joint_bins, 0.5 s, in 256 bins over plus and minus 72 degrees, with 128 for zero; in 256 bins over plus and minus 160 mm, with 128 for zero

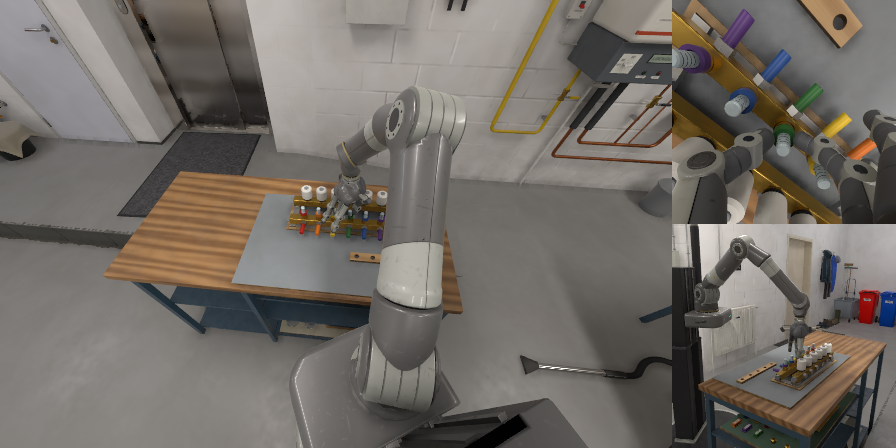R joints 33 44 21 96 -36 51 -116, 614 -179 104, 0 -2 -100, -21 98 -2, 20, tips 0 -23 176, 30 95 176, 0 21 178, -30 103 174. Torso joints 838. Base. Head -22 51. Camera 11 127 861, 58 -24 -77, -38 -92 0

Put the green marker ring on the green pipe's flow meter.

128 129 128 128 128 128 128 10 128 127 129 128 128 128 128 131 129 128 126 129 128 128 128 128 128 128
